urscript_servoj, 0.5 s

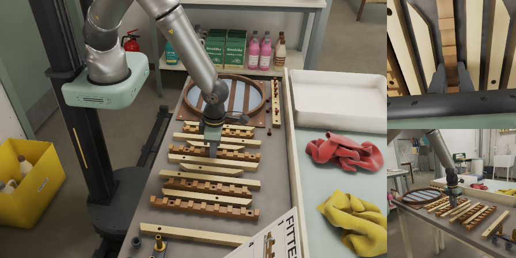R joints 46 46 21 109 -31 30 -4, 465 -236 22, 0 0 -100, 0 -100 0, 19. Torso joints 550. Base. Camera 545 -972 703, -15 77 -62, 98 17 -2
servoj([0.7983, 0.7988, 0.3655, 1.9106, -0.5329, 0.5284, -0.0675])
rq_move(210)
set_torso([0.550])
set_base([0.000, 0.000, 0.0000])

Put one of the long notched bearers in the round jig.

servoj([0.7551, 0.6370, 0.4107, 1.9917, -0.4536, 0.6129, 0.0922])
rq_move(255)
